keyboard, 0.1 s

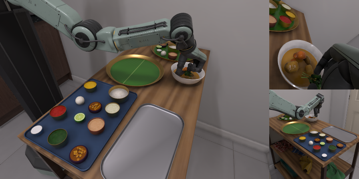R 254 378 561, 0 100 1, 88 0 47, 13, tips 22 32 129, 23 76 130, 8 52 85, -13 49 75. Base. Camera 456, 2 65 76, 100 -4 0

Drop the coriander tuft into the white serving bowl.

> d9 f1 w15 e1 x1
